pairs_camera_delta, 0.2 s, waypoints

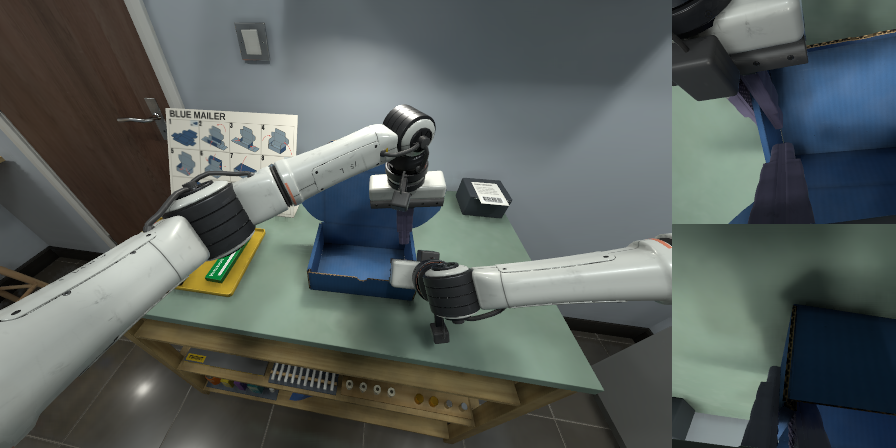R 180 99 585, 9 4 99, -99 -8 10, 9. L 155 30 552, 19 65 74, -97 2 23, 0. Base. Head 10 42. Camera 1320, 0 -74 -67

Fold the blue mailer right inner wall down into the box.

R: position x=+1 y=+3 z=+4 rotation rx=-0.5 ry=+0.0 rz=+0.1 grip=-3 | L: position x=+23 y=+8 z=+18 rotation rx=+0.9 ry=+0.3 rz=-0.4 | base forward=+0 left=+0 turn_left=+0.0
